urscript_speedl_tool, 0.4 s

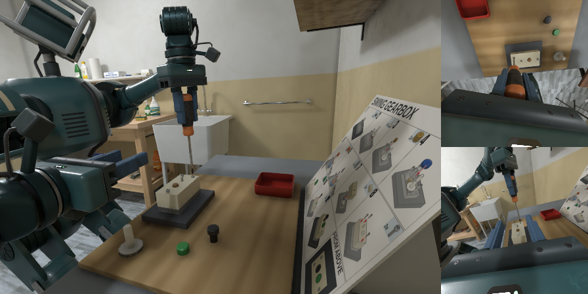R -163 109 358, 36 0 93, 93 1 -36, 46. L -84 71 545, 1 100 -1, -65 0 -76, 29. Base. Camera 1159, -2 26 96, 100 6 0

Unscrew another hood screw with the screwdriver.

speedl(in_tool([0.000, 0.000, 0.000, 0.00, 0.00, 0.00]), a=5) # right
rq_move(148) # right
speedl(in_tool([-0.002, -0.002, 0.011, -0.02, -0.02, 0.02]), a=5) # left
rq_move(253) # left
set_base([0.000, 0.000, 0.000])
